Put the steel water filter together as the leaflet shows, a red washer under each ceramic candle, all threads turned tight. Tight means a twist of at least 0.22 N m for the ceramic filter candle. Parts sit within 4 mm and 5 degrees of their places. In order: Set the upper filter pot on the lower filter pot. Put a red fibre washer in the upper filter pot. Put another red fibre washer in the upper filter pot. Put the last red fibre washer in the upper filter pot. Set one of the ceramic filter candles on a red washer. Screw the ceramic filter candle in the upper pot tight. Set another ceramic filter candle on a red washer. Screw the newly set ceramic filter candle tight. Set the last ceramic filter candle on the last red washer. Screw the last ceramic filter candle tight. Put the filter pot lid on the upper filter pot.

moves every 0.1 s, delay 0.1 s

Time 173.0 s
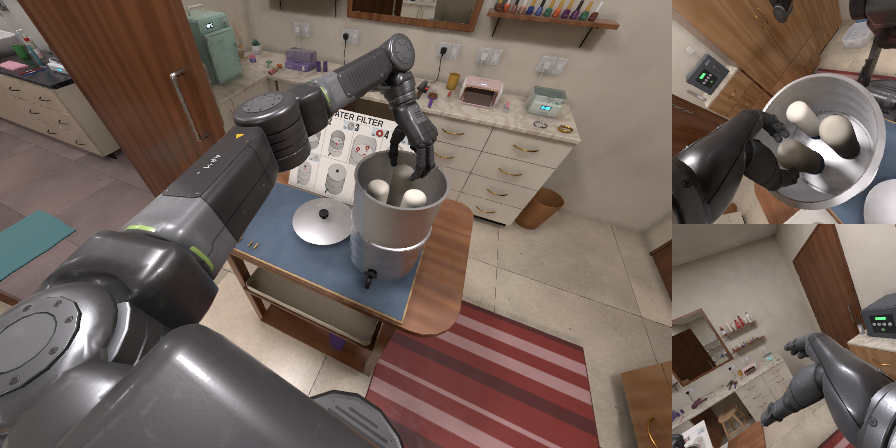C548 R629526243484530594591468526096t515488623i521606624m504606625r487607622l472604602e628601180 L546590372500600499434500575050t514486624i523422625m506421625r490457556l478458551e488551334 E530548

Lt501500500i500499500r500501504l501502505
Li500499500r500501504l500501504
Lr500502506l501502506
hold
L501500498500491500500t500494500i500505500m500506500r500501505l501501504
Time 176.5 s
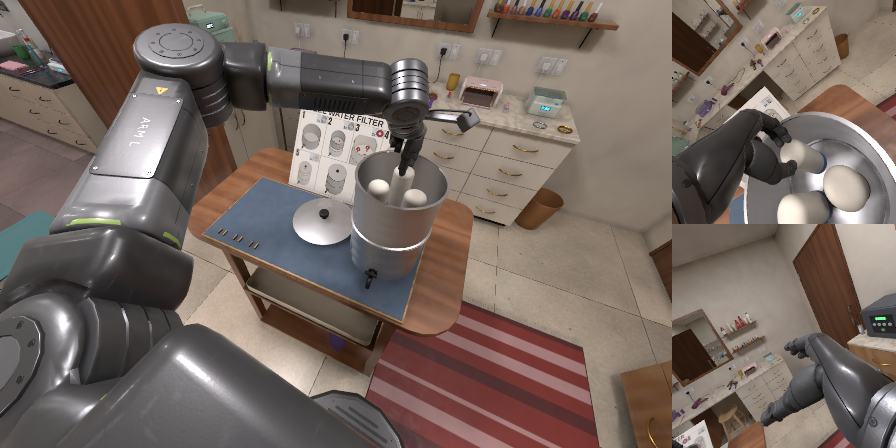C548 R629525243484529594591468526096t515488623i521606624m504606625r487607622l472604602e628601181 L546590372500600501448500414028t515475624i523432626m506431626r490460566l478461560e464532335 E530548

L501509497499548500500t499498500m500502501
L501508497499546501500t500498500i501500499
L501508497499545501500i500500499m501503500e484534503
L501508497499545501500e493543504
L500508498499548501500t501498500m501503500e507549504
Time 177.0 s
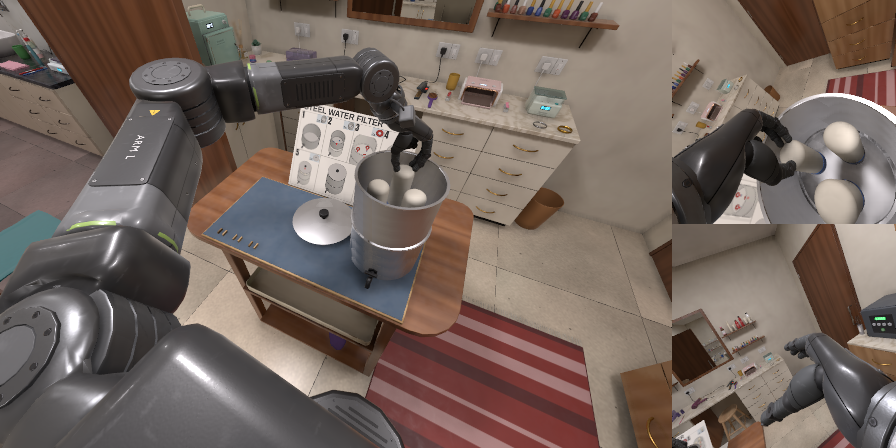C548 R629525243484530594591468526096t515488623i521606624m504606625r487607622l472604602e628601180 L546590372500600501403500476028t514475624i524433625m506431626r490460566l478461560e456541336 E530548

L499508498499553501500e523540503
L499508497499555500500t502497500e533521501
L499508498500553500500m500504500e542507499
L499507498500549501500e550498495
L499503498500535501500t502496500
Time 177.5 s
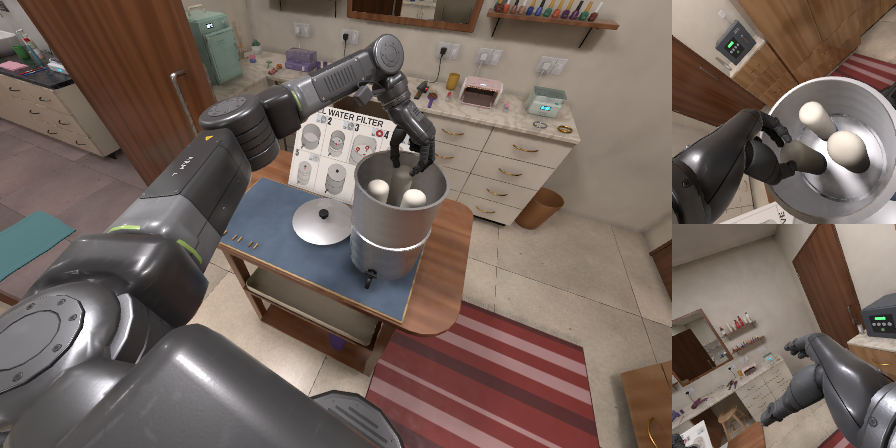C548 R629526243484530594591468526096t515488623i521606624m504606625r487607622l472604602e628601180 L546590372501600500414501551028t514475625i524433625m506431626r490460566l478461560e474553337 E530548

L499499498500516501500
L499498499500490501500
L499498499500469501500m500503499
L499499498500456500500t501496499
L499500498501450500500m500502498e428505504
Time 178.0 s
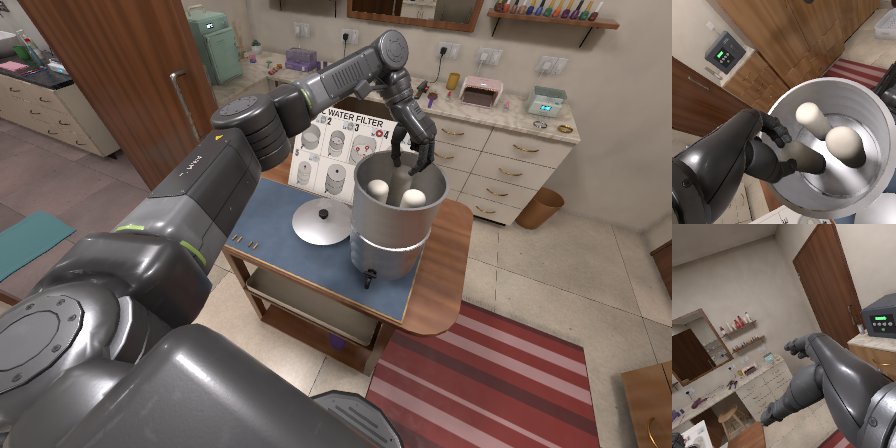C548 R629526243484530594591468526096t515488623i521606624m504606625r487607622l472604602e628601180 L546589372499600499420500560025t516473625i524433625m507433626r490460566l478461560e478552336 E530548

L500500499501448500500t500501499
L501501499501448500500t499503500
L501501499501451499500
L501501499501453499500
L501501499500454500500e477486496
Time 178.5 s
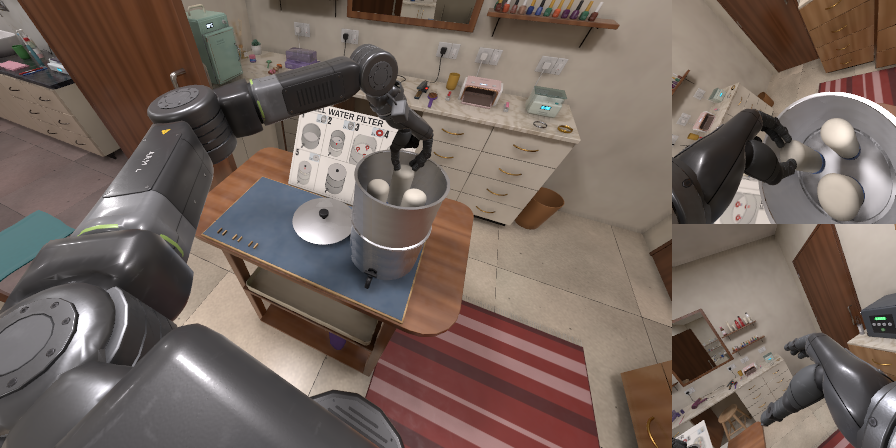C548 R629525243484530594591468526096t515488623i521606624m504606625r487607622l472604602e628601180 L546589372500600500404500471025t515473624i524433625m507433625r490460566l478461560e457550337 E530548

L502501498500453500500m499501500e487483497
L502501498500450500500
L503501498500447500500m500498501e506489499
L502501499500444500500
L502501500500442501500m500498501
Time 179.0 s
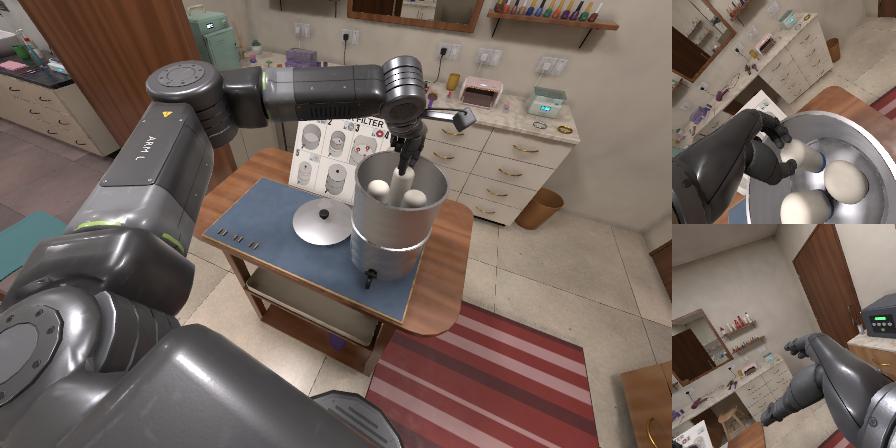C548 R629526243484530594591468526096t515488623i521606624m504606625r487607622l472604602e628601180 L546589371500600500451500413025t515473624i524433625m506434624r490460566l478461560e461542336 E530548

L502501500500439501500m500498501e532496498
L502502500500439501500
L502501499500438500500e537496493
L502503498499440501500e538491489
L502504499500454501500e525486489
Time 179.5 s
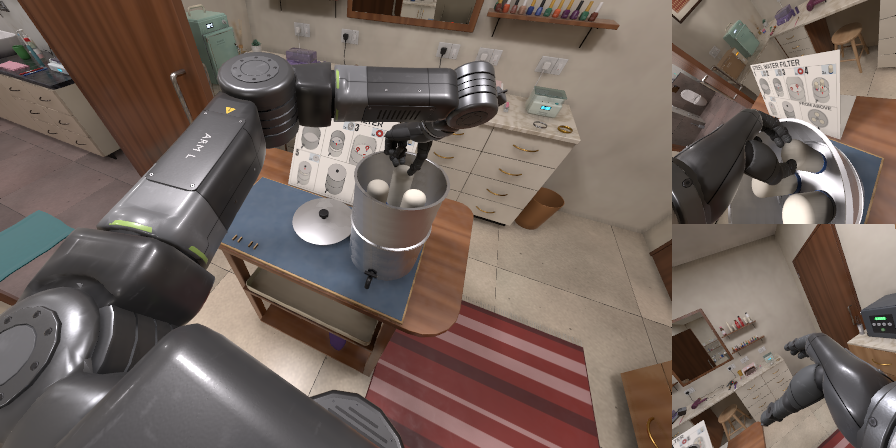C548 R629526243484530594591468526096t515488623i521606624m504606625r487607622l472604602e628601180 L546589372500600500558500418026t515473624i524433625m506432626r490460566l478461560e486539334 E530548

L502508499500476500500e504492497
L501510499500508500500m500501499e475491507
L501509499499536500500e449488514
L501508499498555500500i499500500m500502500e431492518
L502508499498562500500t500497500i499501500m500501500r500500499l501500499
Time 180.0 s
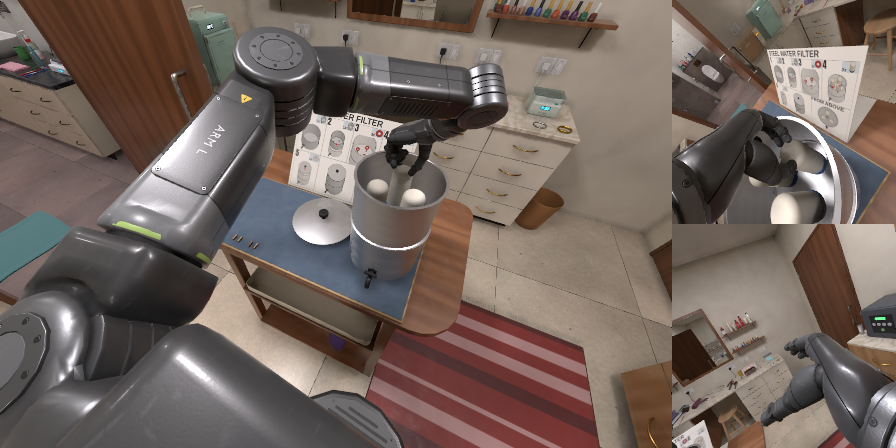C548 R629526244484529594591468526096t515488623i521606624m504606625r487607622l472604602e628601181 L545590372500600501559501419027t515474624i524433625m506431625r490460566l478461560e493532331 E530548

L502508499499563501500t500493499i499503500m500503500r500500497l501500498
L503508498499563501500t499493499l501500497
L503508498499560500500r500500497e427513505
L502508497499558500500i500503499r500500497l500500498
L502508497500554500500l500499498
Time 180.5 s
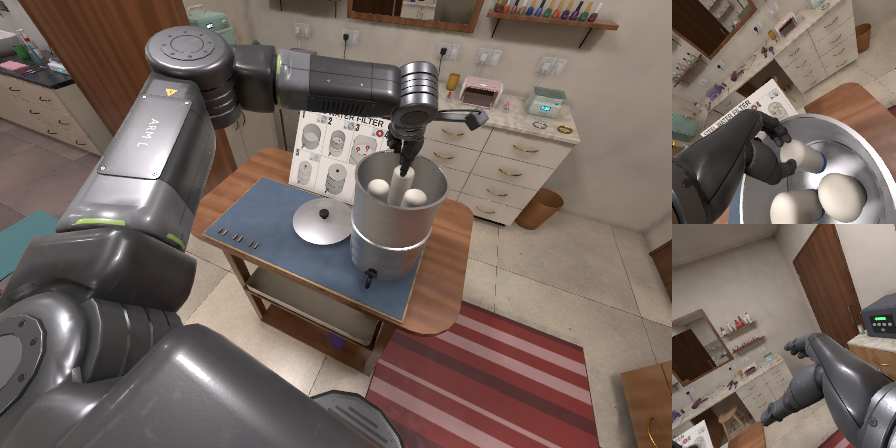C548 R629525243484529594591468526096t515488623i521606624m504606625r487607622l472604602e628601181 L546590372500600500461500408027t515473624i524433625m506430625r490460563l479461557e467533335 E530548

L502508497500550500500r500499497
L502508497499547500500l500499498
L501508497499545500500t502494499r500499498l500499498
L501507498499545500500t502494499r500499498
L501507497500545500500t502495499l500499498e495537504
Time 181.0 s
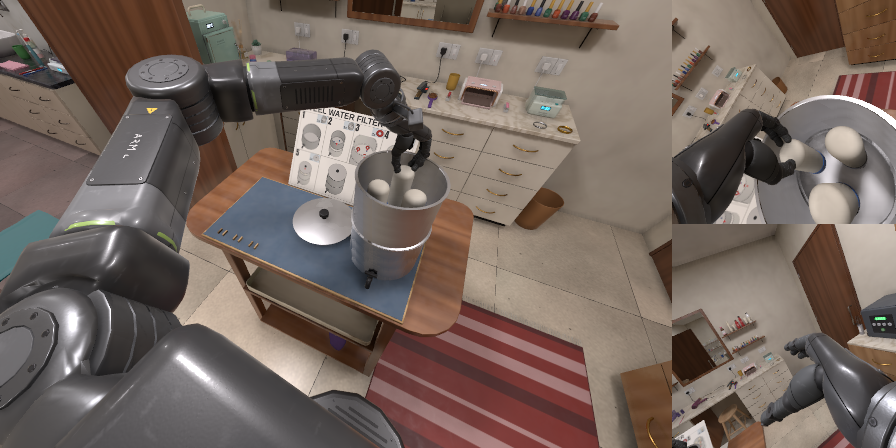C548 R629525243484530594591468526096t515488623i521606624m504606625r487607622l472604602e628601180 L546590372500600500407500464026t514473624i524433625m506430625r490459560l478459554e456540336 E530548

L501508497500548500500t501495499r500499498
L501508497499553501500
L501507497499555501500i500502500
L501507497499552500500
L500507498500548500500
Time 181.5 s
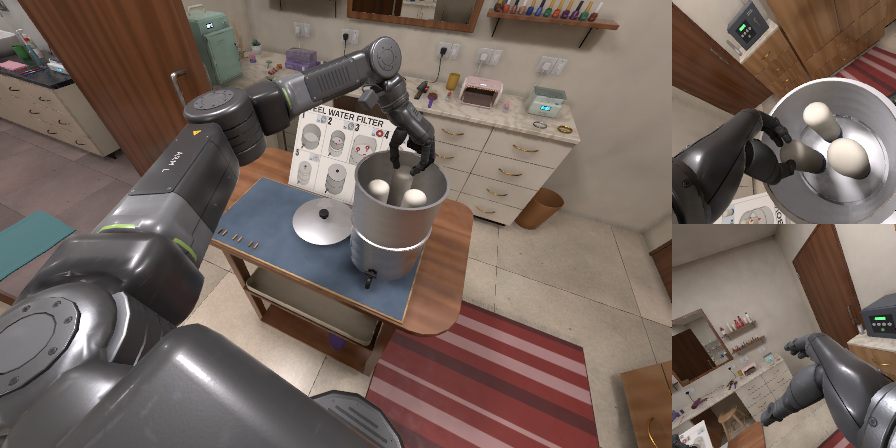C548 R629526243484530594591468526096t515488623i521606624m504606625r487607622l472604602e628601180 L546590372500600500407500537026t514473624i524433625m506430625r490458557l478459552e469551337 E530548

L500507497500533500500
hold
Lt502494499m500501500r499500501
Lt502494499i499500500l500501501
hold
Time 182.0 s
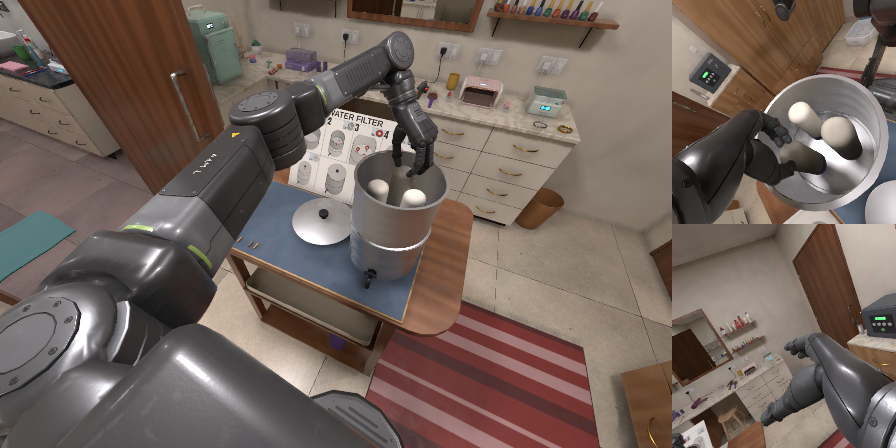C548 R629526243484530594591468526096t515488623i521606624m504606625r487607622l472604602e628601180 L546590372501600500433500574027t513475624i524434625m506431625r490458558l478459552e486550335 E530548

L500504499t501497500i500499500m500501500
L500500499t501500500i501500500r501500499l500499499
L500497499500493501500t500501500i501500500m500499500
L501497499500476500500e451502510
L500499499501461500500m501500500
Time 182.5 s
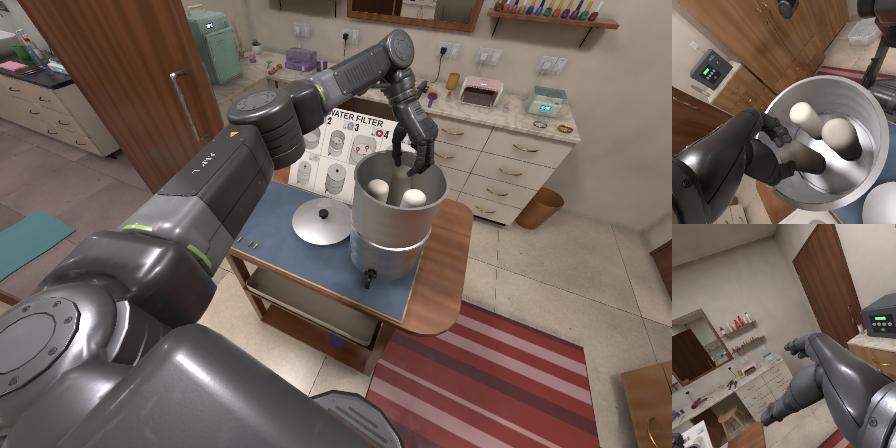C548 R629526243484530594591468526096t515488623i521606624m504606625r487607622l472604602e628601180 L546590372499600500431500572027t513475624i524433625m506431625r490458558l478459552e485550335 E530548

L499500498501451499500t501501500i500498500m500501500r500502503l500500501
L500499498501446499500m500501500r500503504l501502505e429496500
L501499498500446499500r499501506
L502499498500451499500e453483494
L503501497500455499500t501500500r500499503l500501502
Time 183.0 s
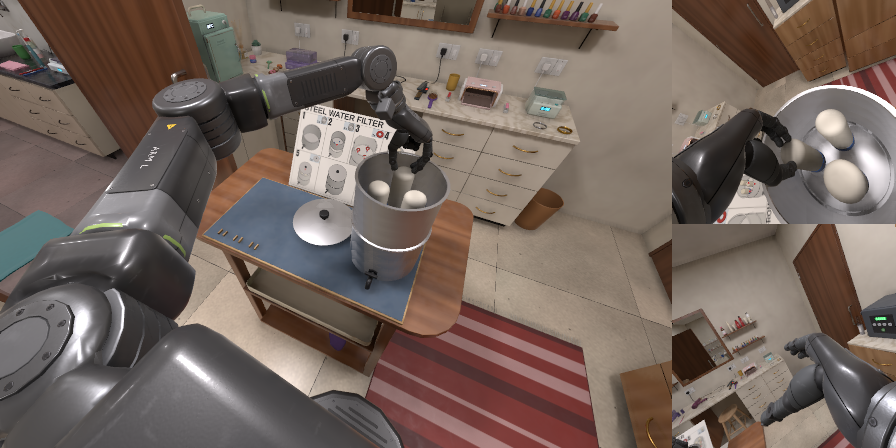C548 R629526243484530594591468526096t515488623i521606624m504606625r487607622l472604602e628602181 L546590372499600500400499492029t514476624i524432625m506431625r490460562l479460557e460548337 E530548

L502500498500455499500r500500502l500500502
L502500498500455499500r500500502e484483495
L502501499500453500500
L502501498500451500500l501500501e503484497
L502501499500448500500m501500500
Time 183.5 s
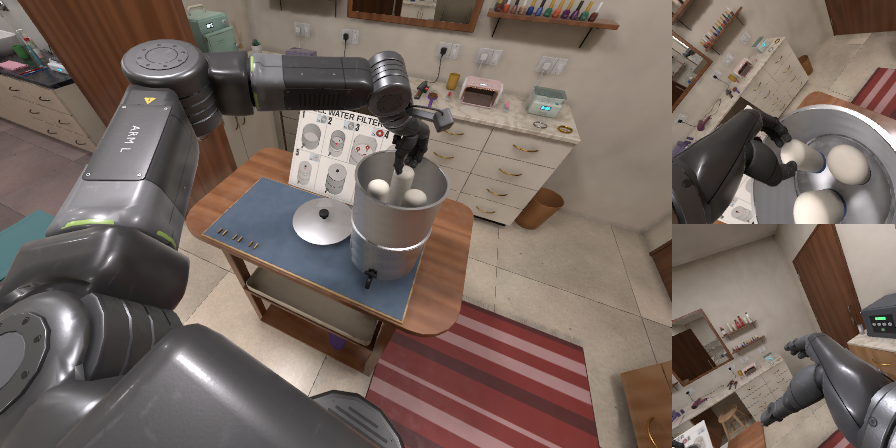C548 R629525243484530594591468526096t515488623i521606624m504606625r487607622l472604602e628601180 L546589372500600500429500429029t515476624i524431625m506431625r490460565l478460559e458536335 E530548

L502500499500445500500e521489498
L502501500499441501500
L502501499499439501500
L502502499500438501500e537503495
L502501499500438501500
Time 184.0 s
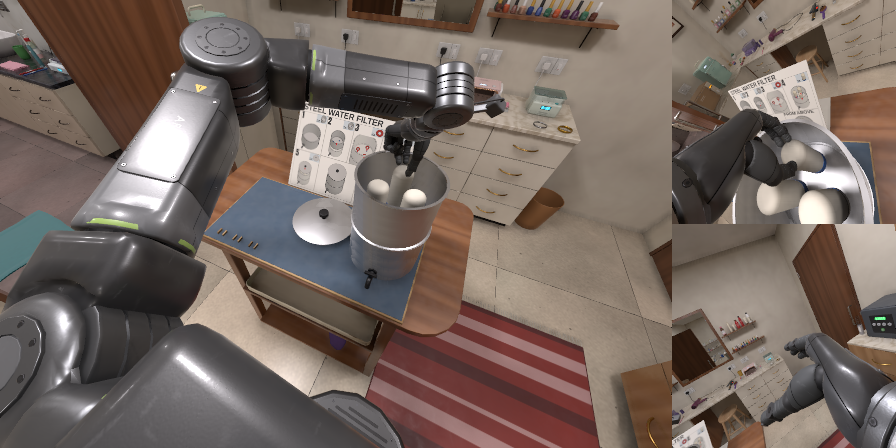C548 R629525243484530594591468526096t515488623i521606624m504606625r487607622l472604602e628601180 L546589372501600500527500404029t515476624i524431625m507431625r490460566l479461559e478531333 E530548

L501502499500442501500
L501507499499463500500
L501512499499487500500
L501509500499520500500e464496512
L502508499499545500500m499500501e442489516
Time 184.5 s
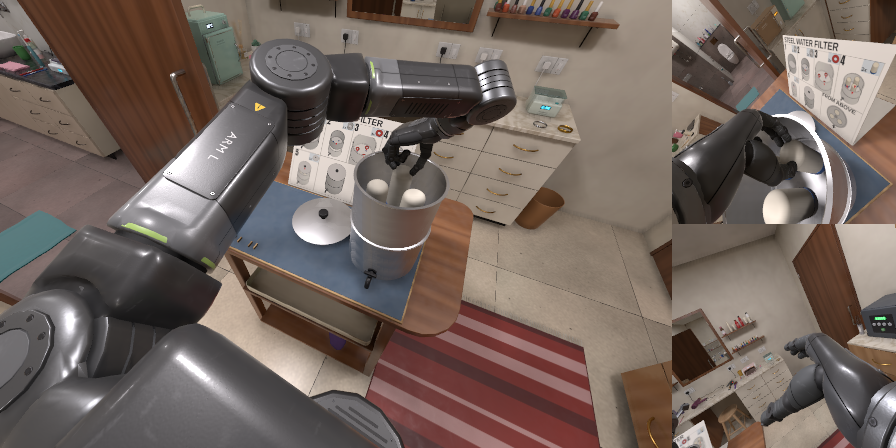C548 R629525243484530594591468526096t515488623i521606624m504606625r487607622l472604602e628601180 L545590372500600501580500439030t515476624i524431625m507431624r490460566l479461559e496535329 E530548

L502507498499559501500t500499500m500499501e427494518
L502507498499562501500t500494499i499502500m500501500r500500499l500500499
L502507498499563500500t500492499i499503500m500502500r500500497l500500497
L502506498499562500500
L502506498499560500500r500500497e431515504
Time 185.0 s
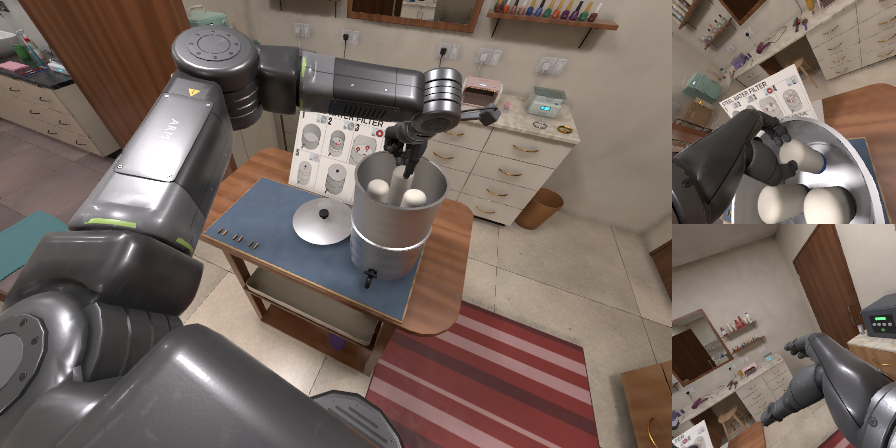C548 R629525243484529594591468526096t515488623i521606624m504606625r487607622l472604602e628601181 L546591372500600501492501400030t516475624i524431625m506429625r490460564l479461558e474532335 E530548

L502506498499556501500t500494499r500500497l500500498e442517501
L502506498499552500500l500500498e450517499
L502506498499548500500t499496499i500503499r500499497l500499498
L501506498499546500500t499497499i500502499l500499498
L501506498500545500500m500502500
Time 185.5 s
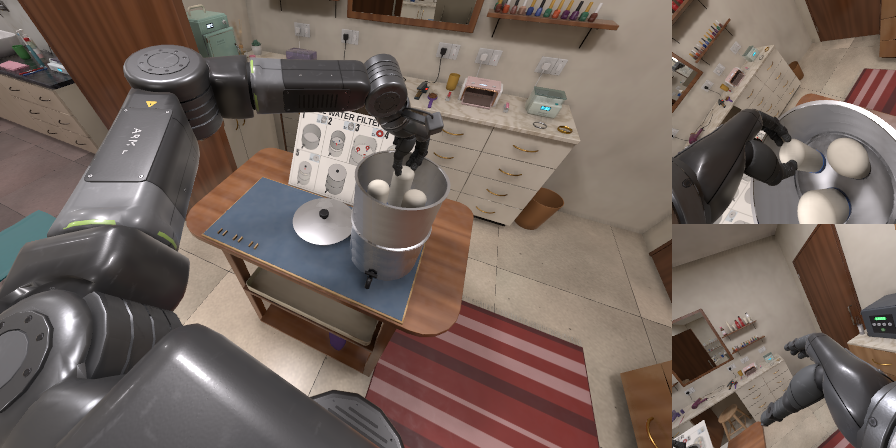C548 R629526243484530594591468526096t515488623i521606624m504606625r487607622l472604602e628601181 L546591372499600500418500443030t515475624i524431625m506429625r490459560l478460554e457537335 E530548

L501506498499545499500r500499500l501500500e488538503
L501506498499546500500t500494499i500503500m500503500r500499500e501545503
L501506498499550500500e516544503
L501506498500555500500e532531502
L501506498499555500500
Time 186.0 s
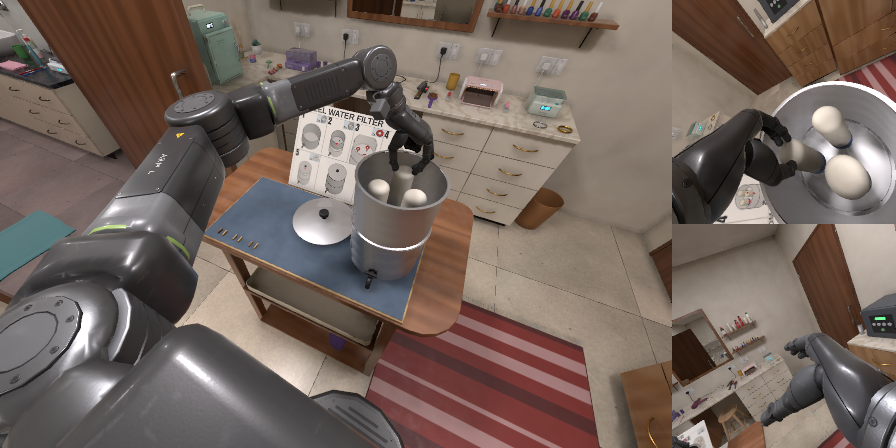C548 R629525243484530594591468526096t515488623i521606624m504606625r487607622l472604602e628601180 L546591372500600500402500519030t515475624i524431625m506429625r490458559l479460554e462552337 E530548

L501506498499551501500
L500503498500540501500r500500499l500500499
L500499498500524500500
L500496499500501500500i499501499
L500496499500477500500t501496499m501501499
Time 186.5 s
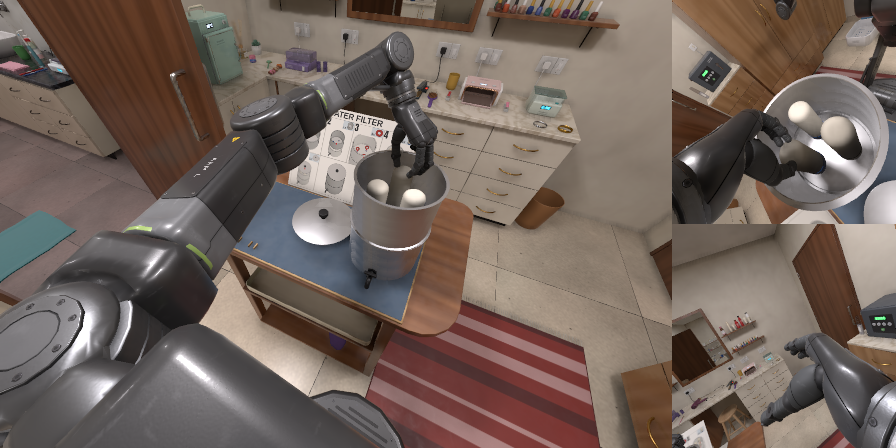C548 R629526243484530594591468526096t515488623i521606624m504606625r487607622l472604602e628601180 L546591372500600500432500574029t515475624i524432625m506430625r490458559l479460553e486552335 E530548

L500498498501460500500t500498500i500501500m501501500r500500501l500500501e431509510
L499499498501452500500t500504501i501498501m500499501r500501504l500501503
L500499498500447500500m500499501
L502500498500447499500i500498500
L503500498500449499500r500500502l500500502e451492496
